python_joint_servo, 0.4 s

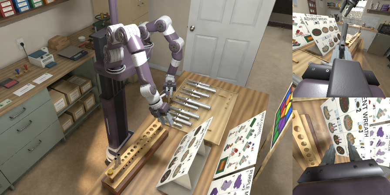R joints 30 26 33 88 60 22 8, 510 -360 320, 45 12 -89, 89 -7 44, 41. L joints 0 62 64 66 -67 -94 -15, 368 -20 211, 38 -92 -2, -92 -38 -5, 16. Torso joints 974. Base. Camera 810 -1109 1147, -38 67 -63, 87 49 0
right.servo_j([0.516, 0.461, 0.581, 1.538, 1.047, 0.385, 0.140])
right.gripper.move(0.041)
left.servo_j([-0.007, 1.091, 1.118, 1.157, -1.177, -1.638, -0.261])
left.gripper.move(0.016)
torso.move(0.974)
base.move(0.000, 0.000, 0.000)

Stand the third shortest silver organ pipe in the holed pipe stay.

right.servo_j([0.326, 0.450, 0.453, 1.745, 0.980, 0.403, 0.654])
left.servo_j([-0.112, 1.185, 1.079, 1.045, -1.204, -1.712, -0.290])
left.gripper.move(0.009)
